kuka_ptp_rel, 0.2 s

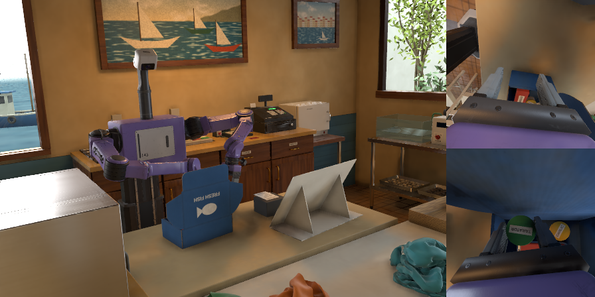R joints 78 13 82 103 -112 -93 -65, 488 73 118, 57 12 -81, 20 -98 0, 55. L joints 119 76 49 131 -64 -78 -16, 380 237 143, 1 -21 -98, 100 3 0, 69. Torso joints 787. Base. Camera 1896 -823 726, -81 55 -20, 57 82 -5

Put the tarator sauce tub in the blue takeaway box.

R: PTP_REL {A1 -3.36, A2 -0.87, A3 -2.33, A4 -3.09, A5 -5.25, A6 3.55, A7 -0.42}
R: GRIP(50.5)
L: PTP_REL {A1 -0.05, A2 -0.01, A3 -0.02, A4 0.00, A5 -0.09, A6 0.07, A7 -0.01}
